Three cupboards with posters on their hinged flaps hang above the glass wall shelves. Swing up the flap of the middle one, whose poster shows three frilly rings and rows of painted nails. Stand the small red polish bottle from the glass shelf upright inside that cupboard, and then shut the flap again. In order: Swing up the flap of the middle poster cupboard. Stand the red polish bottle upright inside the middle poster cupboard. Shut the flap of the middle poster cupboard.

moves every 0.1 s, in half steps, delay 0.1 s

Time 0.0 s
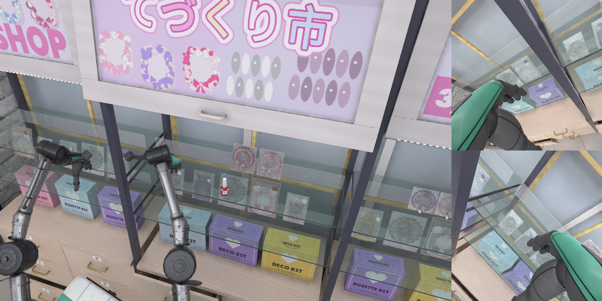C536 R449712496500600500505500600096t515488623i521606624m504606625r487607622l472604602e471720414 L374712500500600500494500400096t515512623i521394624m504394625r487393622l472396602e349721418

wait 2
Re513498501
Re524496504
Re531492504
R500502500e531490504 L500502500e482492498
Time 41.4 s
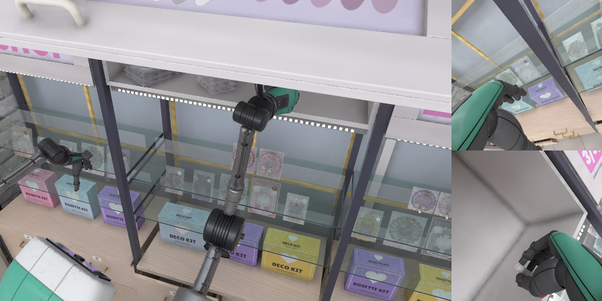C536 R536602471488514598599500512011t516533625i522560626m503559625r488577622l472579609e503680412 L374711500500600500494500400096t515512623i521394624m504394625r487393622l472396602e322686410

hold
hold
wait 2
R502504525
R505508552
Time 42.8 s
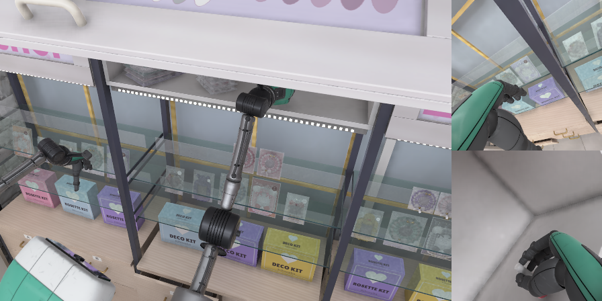C536 R539610497488514598599501512011t516533625i522560626m503559625r488577622l472579609e500679412 L374712500500600500494500400096t515512623i521394624m504394625r487393622l472396602e322686410

hold
hold
R503504501
hold
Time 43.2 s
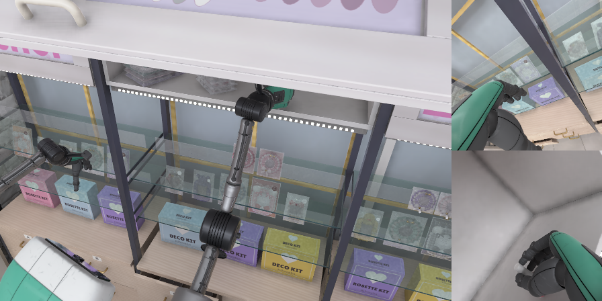C536 R538612497488513598599500512012t517533625i522560626m503559625r488577622l472579609e500683414 L374711499500600500494500400096t515512623i521394624m504394625r487393622l472396602e322686410

Rt498501499i500498499m500496498
R504502502t499500500i500499500m500499500
Rt500501500i500501500m500501500r500501500
R503500501t500501500i500502500m500502500r500502500l500502500
Rt500499500i500503500m500503500r500503500l500503500
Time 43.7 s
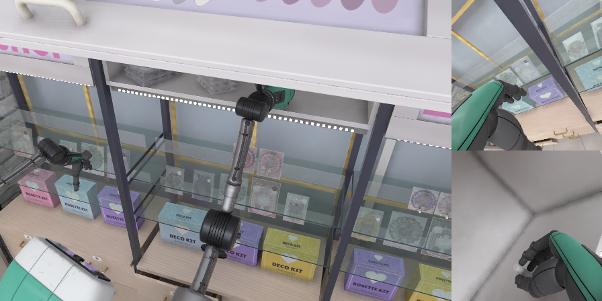C536 R539612497488514598599501512014t517531625i523560626m503559625r488577622l472579609e500683414 L374712500500600500494500400096t515512623i521394624m504394625r487393622l472396602e322686410

Rt500498500i500503500m500503500r500503500l500503500
Rt500495499i500506500m500506500r500505500l501504500
Rt499490499i499510499m500510500r500510500l501506500
R499498496t499486500i499514500m501514501r500514500l501510498
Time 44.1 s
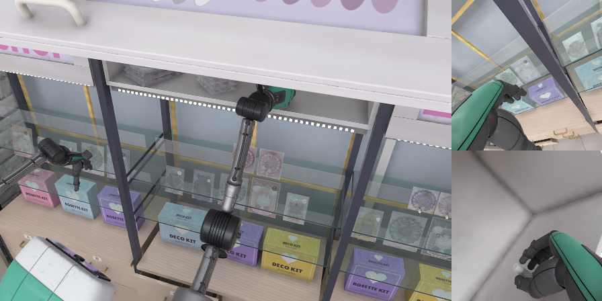C536 R539612497488514598599501512020t517529625i523564626m503564625r488581622l472584609e501682414 L374711500500600500494500400096t515512623i521394624m504394625r487393622l472396602e322686410

R502496482t499484500i499516500m501516500r500515500l500512496
R505496463t499483500i499516500m501517500r500515500l500513495
R508492442t500483500i500516500m500517500r500509500l499510496
R509492430t500483500i500515500m500517500r500506499l499506497
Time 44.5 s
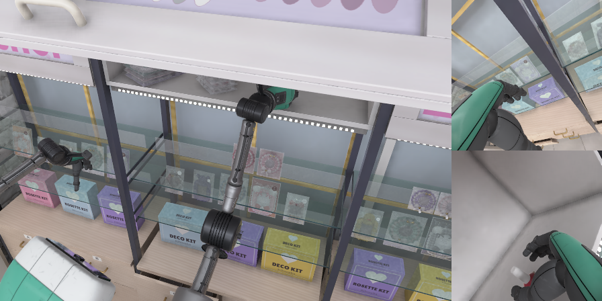C536 R539612494488514598599501512058t515510625i521584626m504583625r488600622l473598605e501684414 L374712500500600500494500400096t515512623i521394624m504394625r487393622l472396602e322686410

R508488421501500497500i500511500e522516497
R503486417503500493500r500502500
R495480412506504487500r500501500l500502499
R484476407508508480500
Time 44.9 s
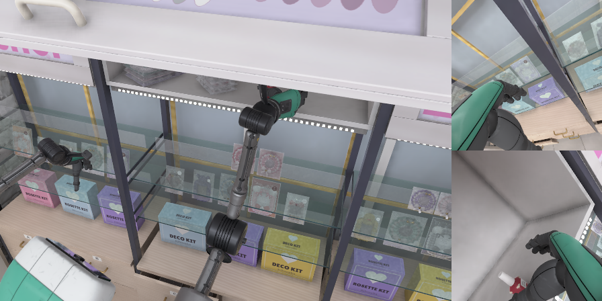C536 R541610478489513598599499512091t515494625i521600626m504599625r488606621l472603603e505687414 L374711500500600500494500400096t515512623i521394624m504394625r487393622l472396602e322686410

R474470407513510472500
R468466408515512468500
R467466409516512466500
R468466408516512466500r500499500
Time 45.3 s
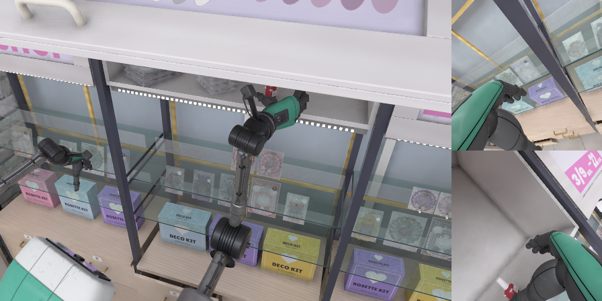C536 R536604459497506600598481504092t515493625i521600626m504600625r488607621l472604602e508692414 L374712500500600500494500400096t515512623i521394624m504394625r487393622l472396602e322686410

R469466410516512466500r500497500l500499501e522510490
R469464410517512467500r500496500l500498501e526508488
R468466408517512467500r500496500l500497502
R468464408517512467500r500496500l500497502 L500498500
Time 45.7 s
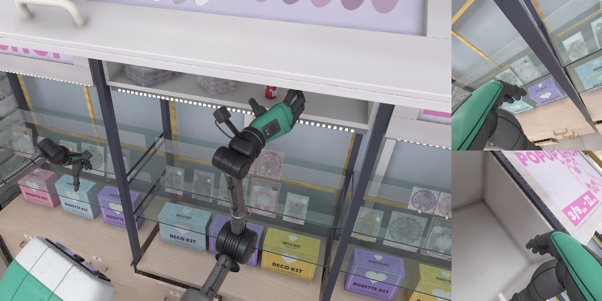C536 R530597441507494600590458492091t515494625i521600626m504600625r488604622l472603603e512694413 L374712500500600500494500400096t515512623i521394624m504394625r487393622l472396602e322686410

R467466407516512466500r500498500
R469468406516512466500
R468468404518512466500
R468468401518512466500e523486477
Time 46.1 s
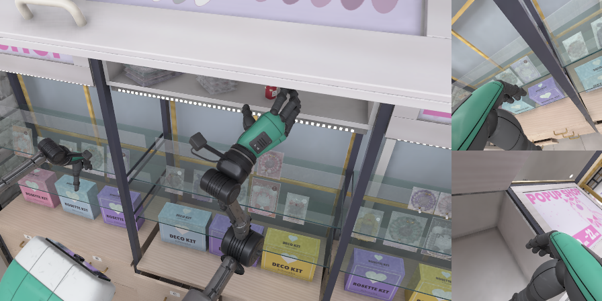C536 R524590422513481597577440478091t515494625i521600626m504600625r488600621l472600605e516693410 L374712500500600500494500400096t515512623i521394624m504394625r487393622l472396602e322686410

R469468398517512467500e526482474
R468468397517512467500
R467468395517512467500
R467468395517512467500
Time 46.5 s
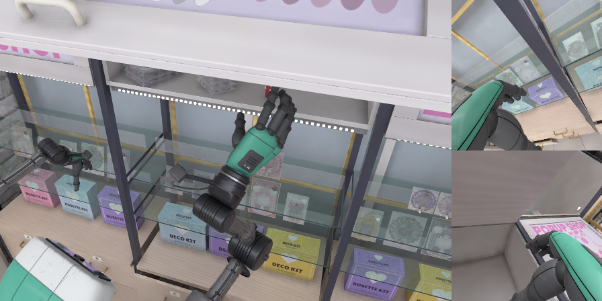C536 R517583401515466593558427464091t515494625i521600626m504600625r488600621l472600605e520689405 L374712500500600500494500400096t515512623i521394624m504394625r487393622l472396602e322686410

R467470395517512467500
R469470396515510468500
R469472396515510468500e515464461
R468472394516510470500e514464460
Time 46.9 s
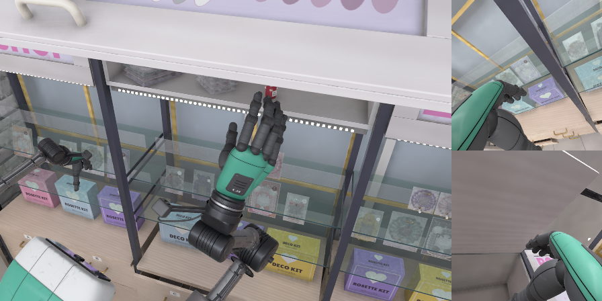C536 R510577379514453587537421451091t515494625i521600626m504600625r488600621l472600605e523682399 L374711500500600500494500400096t515512623i521394624m504394625r487393622l472396602e322686410

R468472394516512470500
R470472393516512470500
R468472394515510468500
R468472394515510468500
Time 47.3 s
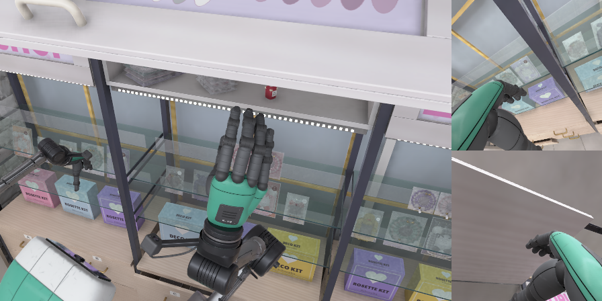C536 R504571358510442581516421441091t515494625i521600626m504600625r488600621l472600605e525674391 L374711500500600500494500400096t515512623i521394624m504394625r487393622l472396602e322686410

R469470396516510470500
R473464401516510470500
R476446420515510471500
R483428442514510474500
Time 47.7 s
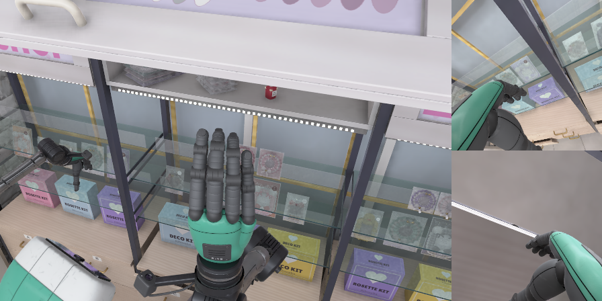C536 R497564336502432574494426433091t515494625i521600626m504600625r488600621l472600605e524665380 L374711500500600500494500400096t515512623i521394624m504394625r487393622l472396602e322686410

R492414474511508481500
R499410498508504487500
R502422511506502491500
R500442512506502494500
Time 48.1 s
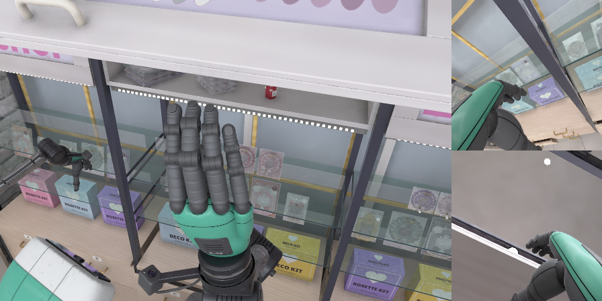C536 R495548328496427569479433428091t515494625i521600626m504600625r488600621l472600605e518656372 L374711499500600500494500400096t515512623i521394624m504394625r487393622l472396602e322686410

R503468508
hold
R501498502
hold
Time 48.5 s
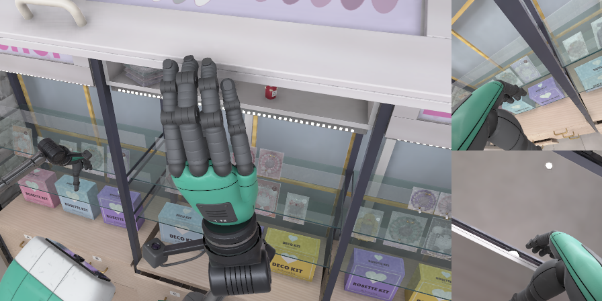C536 R495540329495426567477435427091t515494625i521600626m504600625r488600621l472600605e515653370 L374712500500600500494500400096t515512623i521394624m504394625r487393622l472396602e322686410

hold
hold
hold
R499498503
hold
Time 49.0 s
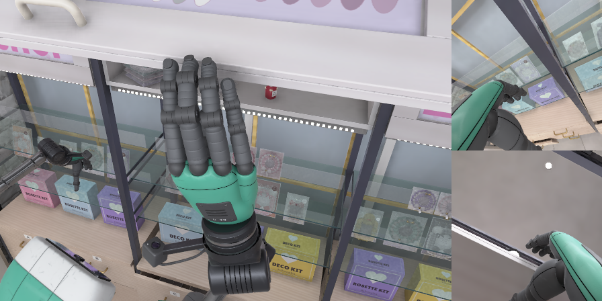C536 R495540329495426567477436427091t515494625i521600626m504600625r488600621l472600605e515653370 L374711500500600500494500400096t515512623i521394624m504394625r487393622l472396602e322686410

hold
hold
R497480514
R494458528
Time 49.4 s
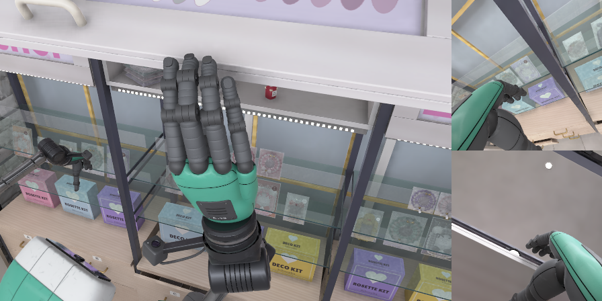C536 R495540330495426567477436427091t515494625i521600626m504600625r488600621l472600605e514653370 L374711500500600500494500400096t515512623i521394624m504394625r487393622l472396602e322686410

R492442539499500498500
R493444540
R496464538
R501488535
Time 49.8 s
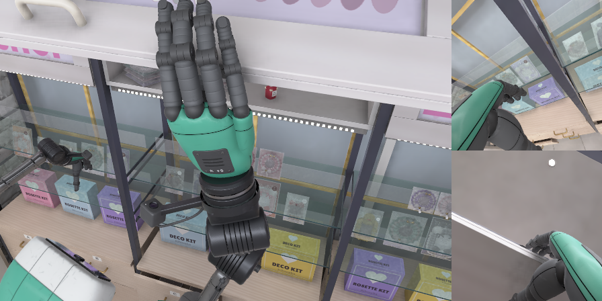C536 R494529337494427568476435428091t515494625i521600626m504600625r488600621l472600605e509650369 L374711500500600500494500400096t515512623i521394624m504394625r487393622l472396602e322686410

R505510526
R507524522497500502500
R509530525494498502500l500498501
R511532531492498503500l500497502
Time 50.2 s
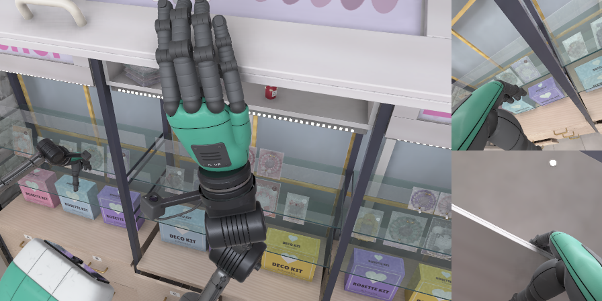C536 R494531340495427568476435428091t515494625i521600626m504600625r488600621l472603603e510651372 L374711498500600500494500400096t515512623i521394624m504394625r487393622l472396602e322686410

R511534536491498504500l500496502
R513536537491498504500l500495503
R514540539491496504500l499495503
R515544541489496505500l499494503
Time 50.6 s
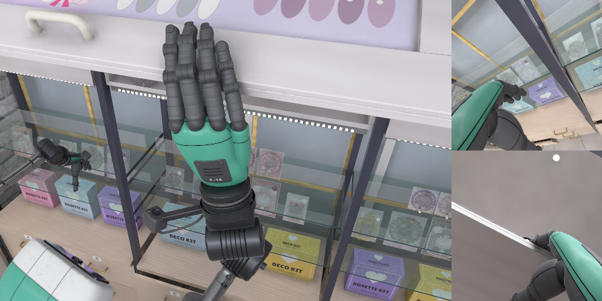C536 R494538342496430571476431431091t515494625i521600626m504600625r488600621l472604602e514654375 L373711499500600500494500400096t515512623i521394624m504394625r487393622l472396602e322686410

R516552547487496506500l499492504e533534521
R517558551484496505500
R520568556481496508500l498495503
R522576559478496507500l498495503
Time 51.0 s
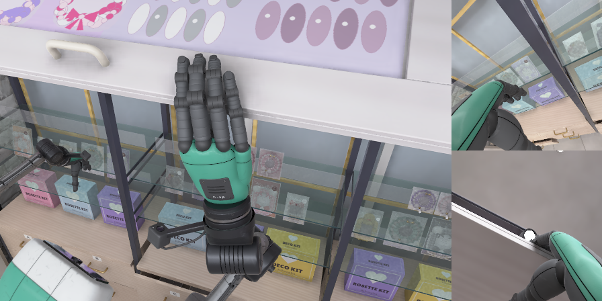C536 R496549347498436576478426437091t515494625i521600626m504600625r488600621l472602603e520661379 L373711499500600500494500400096t515512623i521394624m504394625r487393622l472396602e322686410

R523582564477496508500l499493504
R523584568477496508500l499489505
R525584570475496509500l499489505
R526584572475496509500l499490504
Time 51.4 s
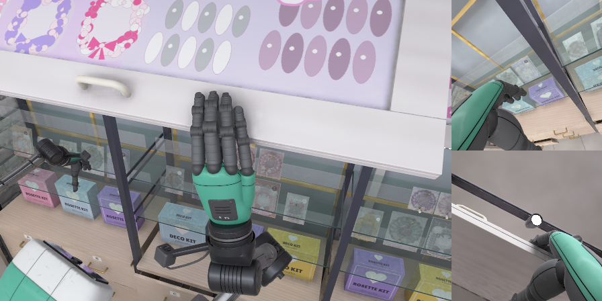C536 R498566355500446584482417447091t515494625i521600626m504600625r488600621l473600605e527670383 L373711498500600500494500400096t515512623i521394624m504394625r487393622l472396602e322686410

R526582572475496509500l499491504
R527580573472496509500l498491504
R526578576471496510500l498492503
R526578579471496510500l497496501
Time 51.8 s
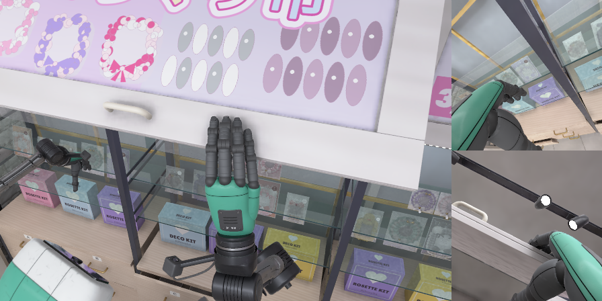C536 R502582366503460591486409460091t515494625i521600626m504600625r488600621l473596607e534682385 L373711499500600500494500400096t515512623i521394624m504394625r487393622l472396602e322686410

R527576581472496511500
R527574585471496510500i500499500l497498501
R529572588471498510500i500497500m500496501r500496501l498497501
R531570590471498510500m500494501
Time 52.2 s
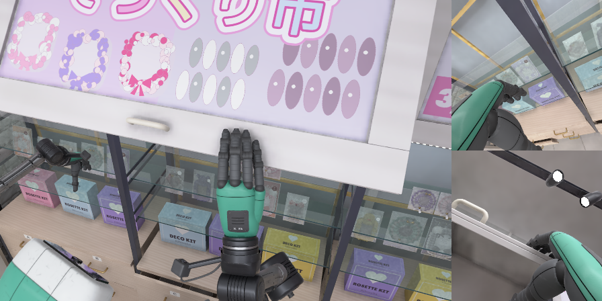C536 R506597378504474597491404475095t515494625i521602625m504604624r488604621l472597606e537693387 L373711499500600500494500400096t515512623i521394624m504394625r487393622l472396602e322686410

R532566596475500509500i499496501m500493501r499494501e494558528
R531564602479500509500m500492501r499493502l499497501e484566542
R533562605483502507500i499496501m500491502r499492502l499497501
R533562608484502505500r499492502l500497501
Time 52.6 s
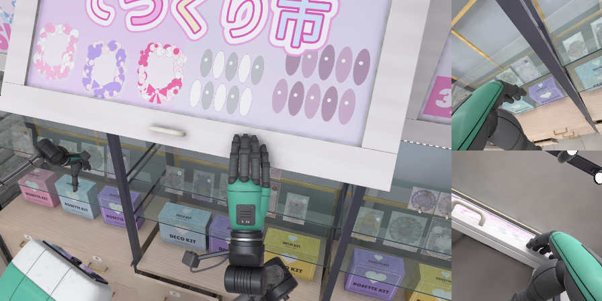C536 R510609392505485599495401485093t515494625i521600625m504603624r488603621l471594607e537706392 L373711498500600500494501400096t515512623i521394624m504394625r487393622l472396602e322686410

R534558609484502505500m500490502r499492502l500496501
R533556612483500507500m499490501r499492502l501504499
R534554614483502507500m499489501r499492502l501507498
R535552616484502505500m499489501r498492501l501507498
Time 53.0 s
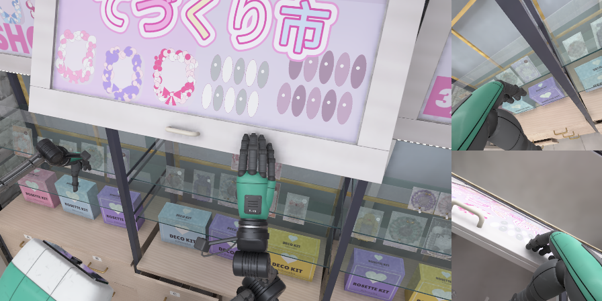C536 R515618408507489599497401489092t515494625i521599626m505603625r488602621l472595607e531721399 L373711498500600500494500400096t515512623i521394624m504394625r487393622l472396602e322686410

R537548617484502505500m499488501r499491501
R536548620482500505500m499487501r499491501e473548510
R537546622482500505500i500501500m499487502
R537544624483502507500m499486502
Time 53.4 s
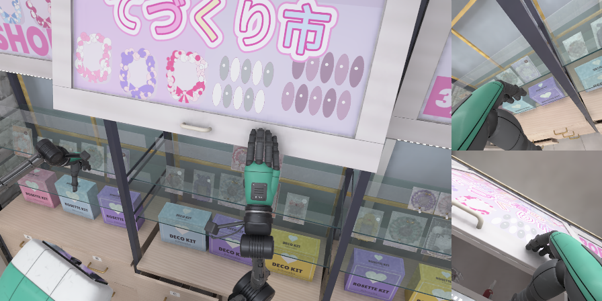C536 R521625425509493599497400493092t515494625i520598626m504603624r487601621l473598606e525733402 L373711498500600501494501400096t515512623i521394624m504394625r487393622l472396602e322686410

R538540626481502508500m499485502r499491501
R539540628481502508500i500501500
R538538631481500508500m498484502
R538536631483500507500r499493502
